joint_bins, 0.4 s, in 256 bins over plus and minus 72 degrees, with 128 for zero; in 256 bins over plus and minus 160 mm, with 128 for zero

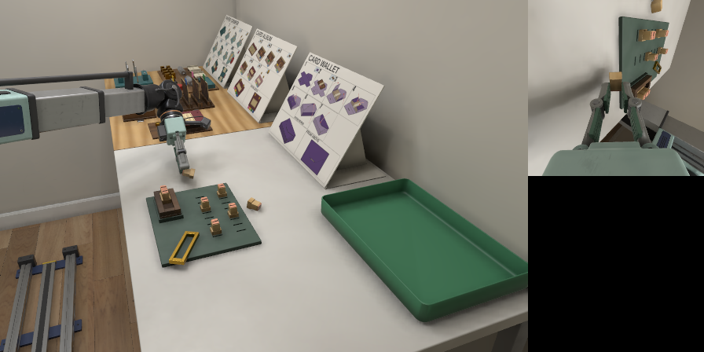R joints 56 80 149 112 -42 -108 30, 278 -588 848, -76 -1 -65, -65 -1 76, 18. Torso joints 626. Base. Camera -765 -445 1367, 83 -30 -47, -35 -94 -2

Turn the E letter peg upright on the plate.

125 125 126 127 117 128 61 24 128 128 128 128
